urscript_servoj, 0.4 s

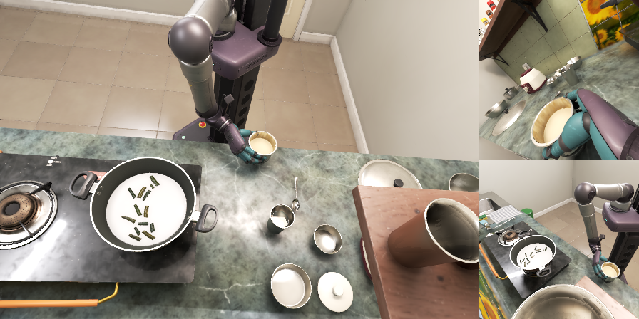R joints -36 76 5 121 -55 -79 60, 174 384 906, -67 66 -34, 70 72 0, 85, tips 14 -7 124, 20 94 126, 4 92 126, -13 92 121, -28 90 109. Torso joints 798. Camera 705 640 1724, -45 -28 -85, -70 70 14
servoj([-0.6298, 1.3291, 0.0884, 2.1078, -0.9605, -1.3843, 1.0493])
rq_move(28)
set_thumb([0.014, -0.007, 0.124])
set_index([0.020, 0.094, 0.126])
set_middle([0.004, 0.092, 0.126])
set_ring([-0.013, 0.092, 0.121])
set_little([-0.028, 0.090, 0.109])
set_torso([0.798])

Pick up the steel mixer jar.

servoj([-0.6328, 1.2206, 0.0896, 2.1806, -0.9566, -1.3682, 1.0826])
rq_move(69)
set_thumb([0.014, 0.038, 0.125])
set_index([0.020, 0.075, 0.128])
set_middle([0.004, 0.071, 0.123])
set_ring([-0.012, 0.085, 0.121])
